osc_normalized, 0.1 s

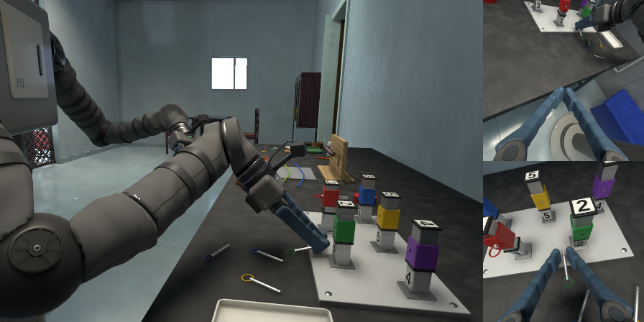R 632 -240 850, 66 -26 -71, -36 -93 0, 12. L 465 113 884, 29 -71 -64, -82 -53 22, 0. Camera 359 -707 1103, 25 95 -20, 97 -25 2

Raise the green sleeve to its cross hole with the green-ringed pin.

[-0.018, 0.006, 0.001, -0.020, -0.052, 0.000, 0.81, 0.000, 0.000, 0.000, 0.000, 0.000, 0.000, 1.00]
